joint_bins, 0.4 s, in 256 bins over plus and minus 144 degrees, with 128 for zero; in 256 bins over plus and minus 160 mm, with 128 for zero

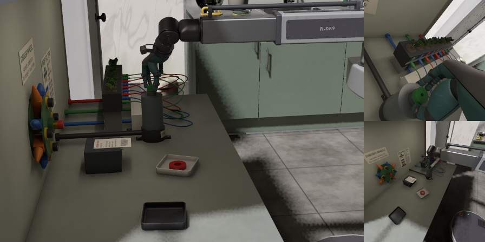R joints 7 89 210 -33 -72 66, 791 -176 996, 0 1 -100, 38 -93 -1, 37, tips 15 21 122, 24 74 123, 6 73 123, -9 31 78, -18 32 70. Torso joints 705. Camera 906 1580 1486, -12 -94 -33, -99 13 -2

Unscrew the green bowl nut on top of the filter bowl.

127 128 195 128 104 162 77 128 133 128 128 122 128 128 124 128 128 128 128 128 128 128 128
